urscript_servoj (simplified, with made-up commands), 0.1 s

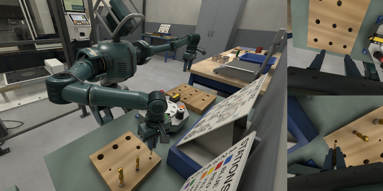R joints 99 49 -102 87 -84 85 -121, 517 -288 911, 0 0 -100, -39 -92 0, 7. L joints 101 71 -78 111 102 -110 35, 387 338 1037, -1 0 -100, -13 -99 0, 53. Torso joints 339. Base. Camera 687 -593 1350, -51 69 -51, 79 61 4
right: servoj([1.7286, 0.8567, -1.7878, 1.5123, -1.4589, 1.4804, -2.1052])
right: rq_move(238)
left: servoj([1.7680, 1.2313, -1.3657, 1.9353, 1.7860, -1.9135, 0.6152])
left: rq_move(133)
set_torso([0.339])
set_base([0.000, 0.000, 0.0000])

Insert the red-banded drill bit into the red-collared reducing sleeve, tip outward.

right: servoj([1.8123, 0.8313, -1.7677, 1.5653, -1.4057, 1.5580, -2.0289])
right: rq_move(254)
left: servoj([1.7721, 1.2292, -1.3635, 1.9318, 1.7890, -1.9189, 0.6151])
set_torso([0.336])
